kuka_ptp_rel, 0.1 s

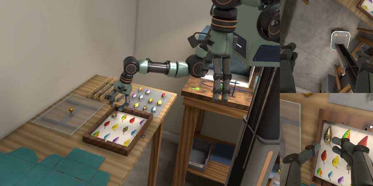R joints 14 -5 81 -8 -80 -167, 553 -214 66, 25 -5 -97, -94 20 -26, 25, tips 0 -21 145, 12 20 146, -12 21 147. L joints 12 117 140 -63 78 -46, 315 327 460, 0 0 -100, 0 -100 0, 126, tips 0 75 145, 12 -74 147, -12 -74 147. Torso joints 934. Base. Camera 588 967 763, -11 -88 -46, -99 9 7

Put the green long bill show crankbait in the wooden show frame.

R: PTP_REL {A1 -0.13, A2 -0.13, A3 0.25, A4 -0.13, A5 -0.12, A6 -0.01}
R: GRIP(24.7)
